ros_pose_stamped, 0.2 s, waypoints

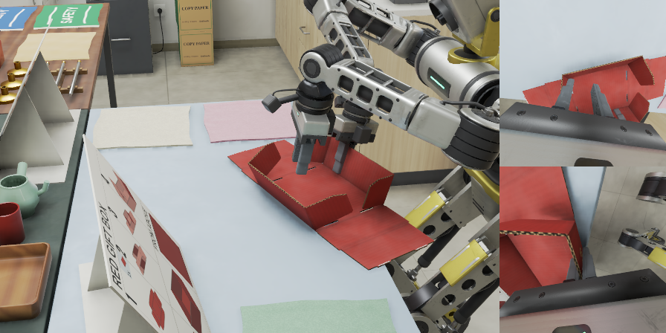R 339 33 22, 27 11 -96, -88 -37 -29, 2. L 480 216 145, 13 -11 -99, -5 -99 10, 33. Base. Camera 753 1302 739, -14 -87 -48, -99 16 -1
right_pose: {position: {x: 0.3394, y: 0.0329, z: 0.0223}, orientation: {x: -0.822, y: 0.550, z: -0.085, w: 0.121}}
right_gripper: {position: 0.0023}
left_pose: {position: {x: 0.4799, y: 0.2160, z: 0.1455}, orientation: {x: 0.996, y: -0.023, z: 0.067, w: 0.052}}
left_gripper: {position: 0.0330}
base: {forward: 0.0000, left: 0.0000, turn_left: 0.000}

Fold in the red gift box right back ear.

right_pose: {position: {x: 0.3227, y: 0.0489, z: 0.0201}, orientation: {x: -0.753, y: 0.641, z: -0.097, w: 0.110}}
right_gripper: {position: 0.0002}
left_pose: {position: {x: 0.4795, y: 0.2154, z: 0.1450}, orientation: {x: 0.996, y: -0.026, z: 0.067, w: 0.055}}
base: {forward: -0.0003, left: 0.0000, turn_left: 0.000}
